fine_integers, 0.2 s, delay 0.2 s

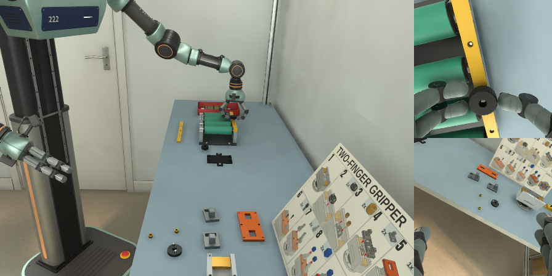R 387 -327 1003, 71 42 -56, 68 -60 41, 126, tips 0 -75 146, 12 74 147, -12 74 147. L 489 543 875, 0 0 -100, 98 20 0, 32, tips 0 25 129, 12 -24 131, -12 -24 130. Base. Camera 989 -798 1406, -39 83 -41, 90 44 3
38746,-32673,100278,-23890,-13950,-14697,12610,0,-7488,14559,1151,7363,14674,-1152,7363,14674,48924,54294,87473,19860,24319,-16,3177,0,2503,12948,1151,-2398,13087,-1152,-2370,13021,0,0,0

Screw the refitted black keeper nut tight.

38722,-32676,100293,-23893,-13944,-14695,12610,0,-7487,14560,1152,7360,14675,-1152,7360,14675,48974,54324,87535,20012,24216,-33,2379,0,2053,12949,1152,-1898,13087,-1152,-1970,13021,1,-1,-1
